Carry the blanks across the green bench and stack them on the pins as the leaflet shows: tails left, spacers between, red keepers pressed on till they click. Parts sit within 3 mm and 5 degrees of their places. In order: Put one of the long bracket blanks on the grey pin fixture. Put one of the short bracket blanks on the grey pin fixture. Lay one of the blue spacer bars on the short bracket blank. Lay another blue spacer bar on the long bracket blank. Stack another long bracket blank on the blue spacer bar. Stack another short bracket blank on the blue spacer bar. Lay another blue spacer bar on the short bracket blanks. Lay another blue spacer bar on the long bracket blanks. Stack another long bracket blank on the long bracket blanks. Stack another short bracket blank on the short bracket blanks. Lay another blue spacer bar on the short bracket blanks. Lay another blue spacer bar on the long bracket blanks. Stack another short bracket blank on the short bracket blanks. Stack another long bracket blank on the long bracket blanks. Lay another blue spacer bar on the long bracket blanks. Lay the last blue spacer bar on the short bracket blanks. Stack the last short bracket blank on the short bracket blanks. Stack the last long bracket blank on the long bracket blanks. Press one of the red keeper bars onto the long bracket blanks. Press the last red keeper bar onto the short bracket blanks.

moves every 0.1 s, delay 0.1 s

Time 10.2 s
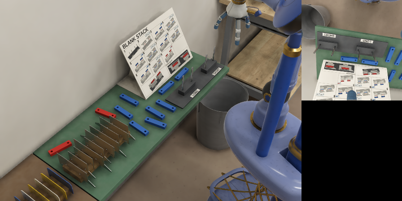C544 R590753620499600501416500447142t500418647i571541647m429541647e635704553

hold
B501503503
B503510510
B505519519
B507529529
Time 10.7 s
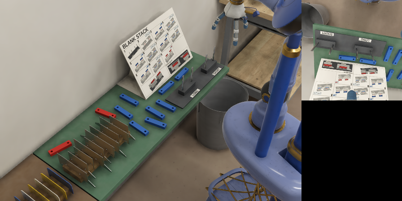C544 R586753618499600501417500445142t500418647i571541647m429541647e633704553

B509538537
B510545545
B511551551
B513556555
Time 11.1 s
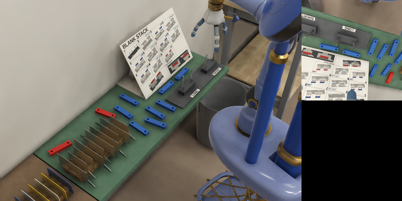C544 R561753605499600500424500435142t500418647i571541647m429541647e617704546

B513559558
B513560559
B513559559
B513557556
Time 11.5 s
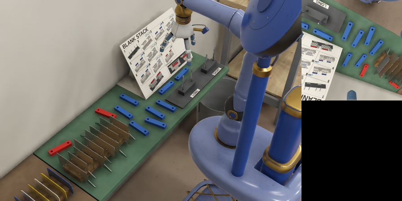C544 R527753580499600500436500423142t500418647i571541647m429541647e593704533

B512553552
B510547546
B509539539
B508531530
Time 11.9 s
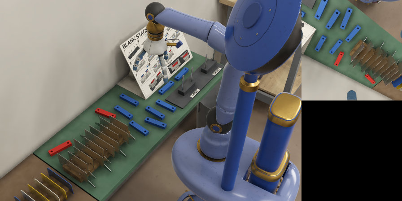C544 R500753552499600501450500414142t500418647i571541647m429541647e570704514

B506522521
B503512512
hold
hold
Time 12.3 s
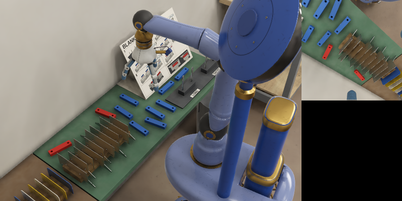C544 R494753545499600500454500411142t500418647i571541647m429541647e566704509

hold
hold
hold
hold
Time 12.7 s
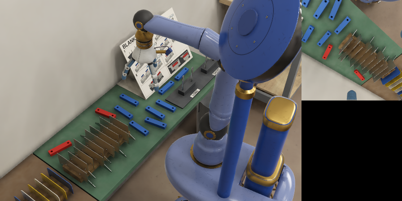C544 R494753545499600500453500411142t500418647i571541647m429541647e566704510

R491510497500501500500t500505500i495497500m505497500
R481521493500502500500t500511500i491495500m509495500
R472530489500502500500t500512500i490494500m510494500
R467535487500502500500t500510499i491495499m509495499
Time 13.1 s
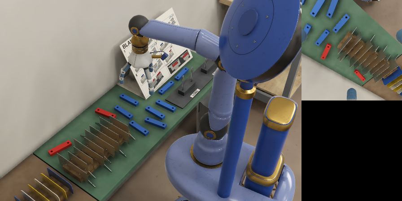C544 R489759543500600500452500412131t500426647i564537647m436537647e563704510

R465538486500503500500t500507500i491495500m509495500
R465539486500504501500t500505500i490495500m510495500
R465539486500503501500t500505500i490494500m510494500
R464539486500503501500t500506500i490494500m510494500
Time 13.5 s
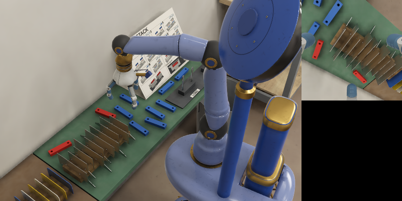C544 R474776537500600500448501415108t500436647i552531647m448531647e552704514

R464539487500503501500t500507500i490494500m510494500
R464539487500503501500t500508500i490494500m510494500
R464539486499503501500t500509500i490494500m510494500
R465540487499503501500t500509500i490494500m510494500
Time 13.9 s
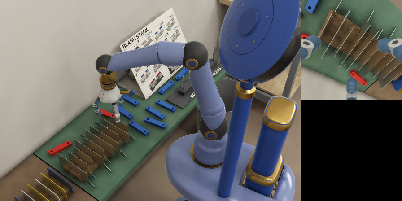C544 R458793531501600500444501417083t500444647i541523647m459523647e536708517

R469541488500503501500t500509500i489494500m511494500
R474541490500503501500t500510500i489494500m511494500
R483534493500503502500t500512500i489494500m511494500
R492525497t500512500i489494500m511494500
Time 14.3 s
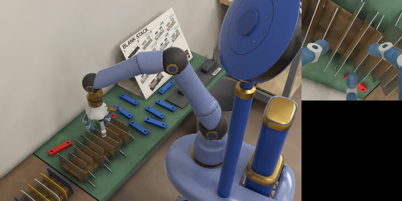C544 R445811527501600500441501420057t500456647i528516647m472516647e519715518

R498513499t500512500i489493500m511493500
Rt500512500i493496500m507496500
Rt500512500i495497500m505497500
Rt500513500i496498500m504498500
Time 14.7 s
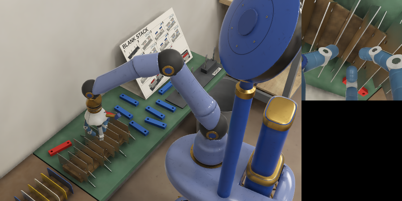C544 R444815526500600500440500420028t500474647i517510647m483510647e516717519

Rt500503499i494496498m506497498
Rt500511495i483490491m517490491
Rt500504500i500500499m500500499
Rt500509497i493496496m507496496
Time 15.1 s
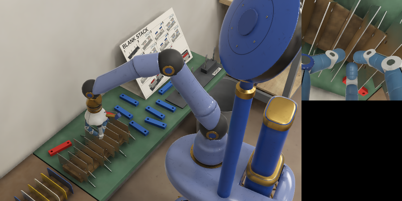C544 R444815526500600500440500420004t500485644i507503643m493504643e516717519

Rt500496503i507505504m493505504
Rt500498502
Rt500497502
hold
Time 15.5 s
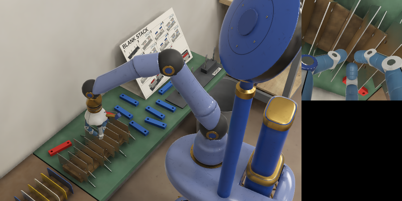C544 R444815526500600500440500420014t500483647i512507646m488507646e516717519

hold
R499506501m499500500
R498513501
R498516501
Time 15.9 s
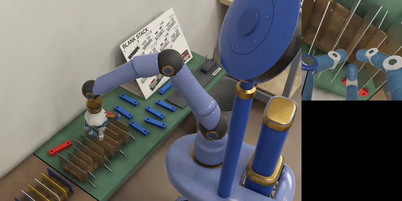C544 R444817526500600500440500420016t500483646i514508647m486508647e515717519

R498515500t500502500i497498500m503498500
R499514500t500505500i496497500m504497500
R500512500i495497500m505497500
R501506500t500505500i495497500m505497500
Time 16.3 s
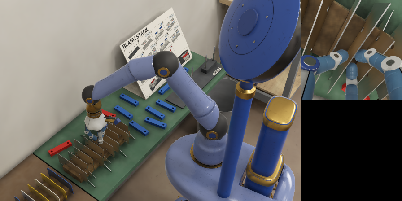C544 R443824526500600500440500420010t500487646i511506647m488506647e512719519

R501502500t500505500i495497500m505497500
Rt500505500i495497499m505497499
Rt500501500i498499499m502499499
Rt500511494i486491490m514491490
Rt500521486i474484478m526484478
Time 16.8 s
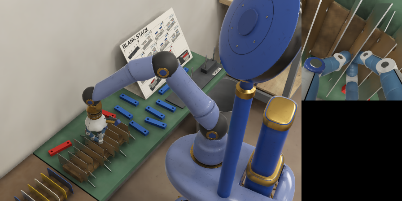C544 R443825526500600500440500420002t500490647i507505647m493505647e511720520

Rt500528480i467480468m533481468
hold
hold
hold
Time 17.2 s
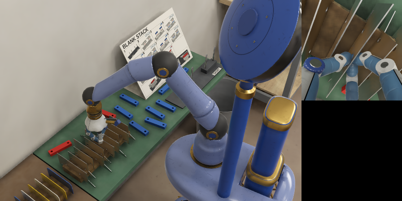C544 R443825526500600500440500420000t500492646i505504646m495504645e511720520

Rm531481470
R500498500
hold
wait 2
R500492500
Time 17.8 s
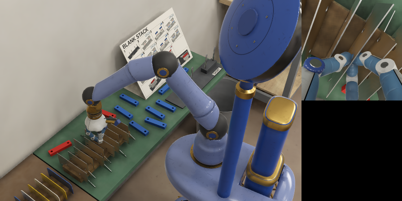C544 R443825526500600500440500420000t500492646i505504646m495504645e511720520

R500485500
R500479500
R500475500
R500470500
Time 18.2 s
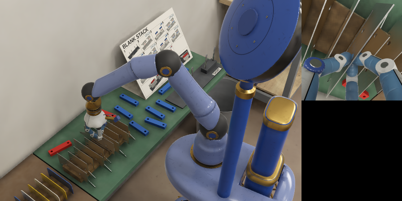C544 R443818526500600500440500420000t500492646i505504645m495503645e514718519

R500466500
R500469500
R500476500
R499486500
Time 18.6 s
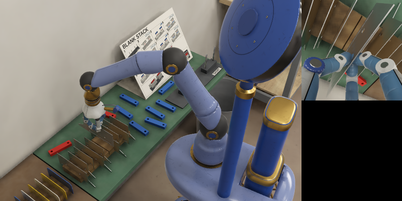C544 R443805526499600500440499420000t500492646i505503645m495503645e519715518

hold
hold
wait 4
R500500500
hold
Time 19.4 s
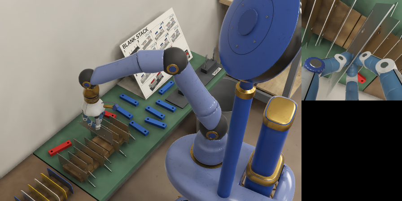C544 R443803526500600500440500420000t500492646i505503645m495503645e519715518

hold
hold
R500495501498503500500
R500489501495506499500
R501483502492509498500
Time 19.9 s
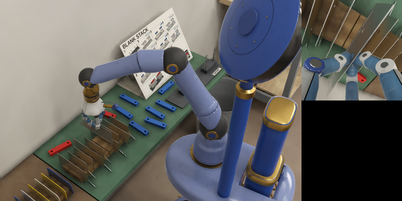C544 R443801526500600498437498422000t500492646i505503645m495503645e519715519

R502479503489512498500
R505478506488513498500
R508480509487514497500
R512484512487514497500
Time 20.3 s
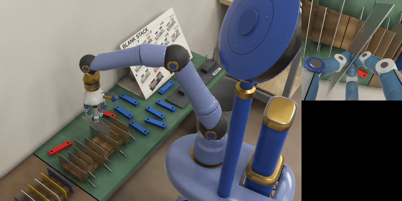C544 R445793527501598482425489435000t500492646i505503645m495503645e521714522

R516489515487514497500
R518493516487514497500
R518497517487514498500
R519499517487513498500
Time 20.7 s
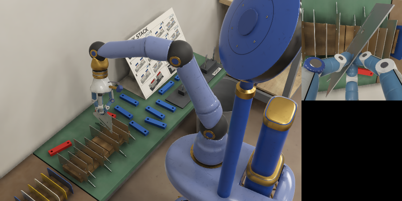C544 R452788534498592460411481459000t500492646i505503645m495503645e525713528

R519500517487513497500
R519500517487514497500
R519501517487514497500
R520501517487514497500
